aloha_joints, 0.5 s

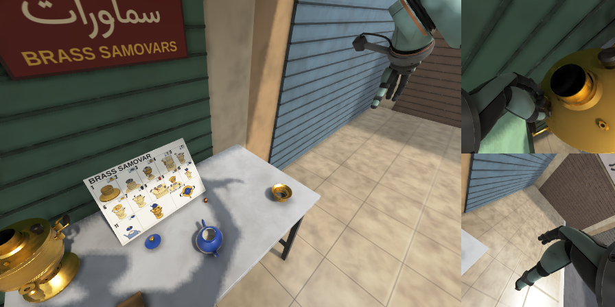R joints 125 80 -105 82 -136 114 -138, 520 -439 577, 0 0 -100, 50 -87 1, 81, tips 13 -10 103, 18 89 104, 3 90 105. L joints -1 90 -13 89 74 -56 72, 405 634 244, -1 -1 -100, -74 -67 1, 28, tips 13 -19 105, 21 -60 105, 6 -59 105. Torso joints 319. Base. Camera 110 -9 744, 80 -9 -60, -10 -99 1
[-0.018, 1.565, -0.231, 1.545, 1.284, -0.973, 1.251, 0.35, 0.013, -0.019, 0.105, 0.021, -0.060, 0.105, 0.006, -0.059, 0.105, 2.175, 1.397, -1.832, 1.435, -2.373, 1.985, -2.406, 1.00, 0.013, -0.010, 0.103, 0.018, 0.089, 0.104, 0.003, 0.090, 0.105, 0.319, 0.000, 0.000, 0.000]

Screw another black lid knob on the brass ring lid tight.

[0.461, 1.322, -0.449, 1.364, 1.449, -2.050, 2.552, 0.36, 0.012, -0.019, 0.105, 0.021, -0.059, 0.105, 0.006, -0.060, 0.105, 2.176, 1.398, -1.832, 1.437, -2.373, 1.986, -2.406, 1.00, 0.013, -0.010, 0.103, 0.018, 0.089, 0.104, 0.003, 0.090, 0.105, 0.319, 0.000, 0.000, 0.000]
